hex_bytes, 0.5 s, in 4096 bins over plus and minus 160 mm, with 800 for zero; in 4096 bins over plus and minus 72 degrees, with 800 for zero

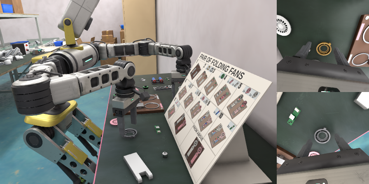R -56 369 684, 0 100 0, -44 0 -90, 76. L 196 367 964, 0 100 0, -99 0 14, 76. Base. Camera 1155, -2 33 94, 100 5 0

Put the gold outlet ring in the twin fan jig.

8008008008008008004F276A8477FE8008019504F2800800800
